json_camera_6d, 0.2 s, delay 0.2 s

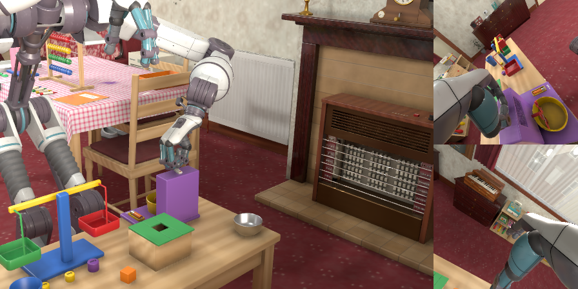R -182 -194 1071, -4 94 33, 71 26 -65, 119, tips 21 -14 152, 30 130 154, 6 130 155. L -124 76 1582, 4 96 27, 62 -24 75, 0, tips 24 -49 133, 28 -66 135, 9 -55 85. Camera 784, 3 -94 -33
{"right": {"position": [-0.182, -0.194, 1.071], "rotation": [0.700, -0.215, 0.681, 0.714, 0.259, -0.651], "gripper": 0.119, "thumb": [0.021, -0.014, 0.152], "index": [0.030, 0.130, 0.154], "middle": [0.006, 0.130, 0.155]}, "left": {"position": [-0.124, 0.076, 1.582], "rotation": [-0.787, -0.138, 0.601, 0.615, -0.241, 0.751], "gripper": 0.000, "thumb": [0.024, -0.049, 0.133], "index": [0.028, -0.066, 0.135], "middle": [0.009, -0.055, 0.085]}}

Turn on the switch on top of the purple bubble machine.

{"right": {"position": [-0.182, -0.193, 1.070], "rotation": [0.700, -0.215, 0.681, 0.714, 0.259, -0.651], "gripper": 0.119, "thumb": [0.021, -0.014, 0.152], "index": [0.030, 0.130, 0.154], "middle": [0.006, 0.130, 0.155]}, "left": {"position": [-0.124, 0.084, 1.584], "rotation": [-0.788, -0.138, 0.600, 0.615, -0.241, 0.751], "gripper": 0.000, "thumb": [0.025, -0.051, 0.131], "index": [0.028, -0.064, 0.135], "middle": [0.009, -0.055, 0.085]}}
